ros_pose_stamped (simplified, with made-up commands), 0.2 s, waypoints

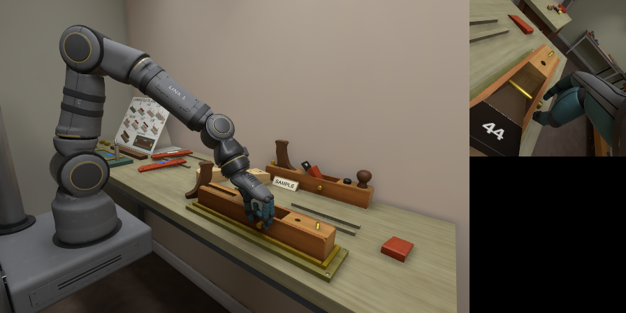R 282 -355 54, 7 -1 -100, -4 -100 0, 17, tips 13 19 104, 13 59 106, 5 38 57. Base. Camera -122 -622 335, 74 62 -27, 65 -76 3
pose: {position: {x: 0.2818, y: -0.3554, z: 0.0543}, orientation: {x: 0.999, y: -0.020, z: 0.035, w: 0.002}}
gripper: {position: 0.0169}
thumb: {thumb_x: 0.0133, thumb_y: 0.0188, thumb_z: 0.1043}
index: {index_x: 0.0129, index_y: 0.0588, index_z: 0.1058}
middle: {middle_x: 0.0055, middle_y: 0.0376, middle_z: 0.0571}
base: {forward: 0.0000, left: 0.0000, turn_left: 0.000}

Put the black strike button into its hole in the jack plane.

pose: {position: {x: 0.2742, y: -0.3549, z: 0.0782}, orientation: {x: 0.999, y: -0.020, z: 0.036, w: 0.002}}
gripper: {position: 0.0161}
thumb: {thumb_x: 0.0133, thumb_y: 0.0194, thumb_z: 0.1043}
index: {index_x: 0.0128, index_y: 0.0591, index_z: 0.1057}
middle: {middle_x: 0.0055, middle_y: 0.0356, middle_z: 0.0611}
base: {forward: -0.0001, left: 0.0000, turn_left: 0.000}
